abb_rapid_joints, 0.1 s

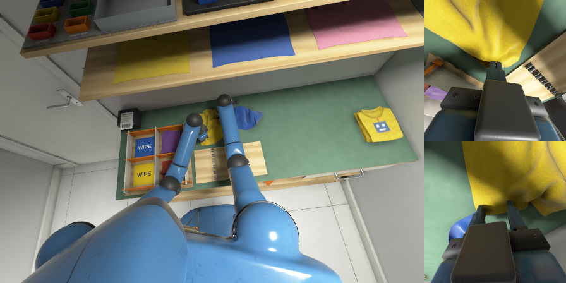R joints -3 38 62 0 -101 -134, 652 -183 14, 0 0 -100, 67 74 0, 50. L joints -27 33 75 0 -108 -31, 560 -32 33, 0 0 -100, -85 -53 0, 2. Torso joints 593. Base. Camera 111 -157 1044, 39 6 -92, -10 -99 -11
T_ROB_R: MoveAbsJ [-3.4,38.4,62.1,-0.1,-100.6,-134.5], vmax, fine, tool0;
T_ROB_R: g_MoveTo 50.0;
T_ROB_L: MoveAbsJ [-27.3,32.8,75.4,0.0,-108.3,-30.9], vmax, fine, tool0;
T_ROB_L: g_MoveTo 1.8;
Set_torso [593.5];
Set_base [0.0,0.0,0.0];

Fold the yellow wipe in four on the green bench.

T_ROB_R: MoveAbsJ [-3.3,38.3,61.3,-0.1,-99.7,-134.5], vmax, fine, tool0;
T_ROB_R: g_MoveTo 47.0;
T_ROB_L: MoveAbsJ [-27.3,32.9,75.1,0.0,-108.2,-30.8], vmax, fine, tool0;
T_ROB_L: g_MoveTo 0.2;
Set_base [0.0,-0.2,0.0];
